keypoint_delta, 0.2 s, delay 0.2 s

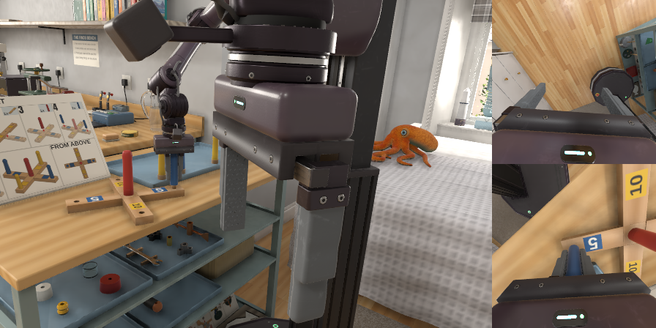R -196 356 1035, 0 100 0, -93 0 -37, 22. L 20 135 238, 0 100 -1, -39 1 92, 110. Base. Camera 419, 2 29 96, 100 -6 0

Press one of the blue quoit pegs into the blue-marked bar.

R500506500480499492521499508 L500500500500500500500500500 B500500500
